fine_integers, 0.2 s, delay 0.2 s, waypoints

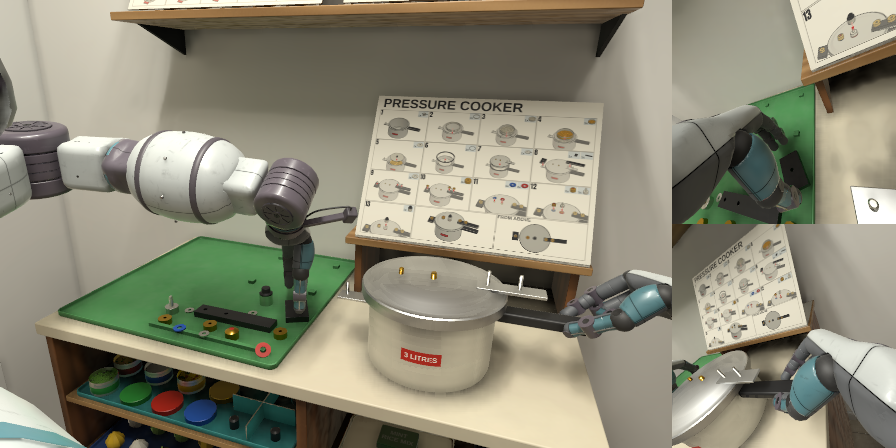R 827 -321 109, -21 80 -57, 97 25 0, 11, tips 22 37 153, 23 81 154, 9 55 78. L 750 142 55, 0 0 -100, -73 -68 0, 77, tips 22 -9 153, 33 -107 155, 9 -107 154. Base. Camera 137 -352 455, 79 52 -32, 56 -83 1
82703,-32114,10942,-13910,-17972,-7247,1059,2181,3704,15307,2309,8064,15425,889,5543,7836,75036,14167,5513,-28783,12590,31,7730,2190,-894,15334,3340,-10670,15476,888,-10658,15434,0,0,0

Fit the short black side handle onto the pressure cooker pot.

82697,-32061,10907,-13849,-18025,-7278,0,2602,6752,14257,2840,5159,14304,887,5550,7919,74923,14114,3509,-28583,13031,28,7692,2182,-933,15338,3340,-10553,15477,865,-10639,15481,10,-12,2
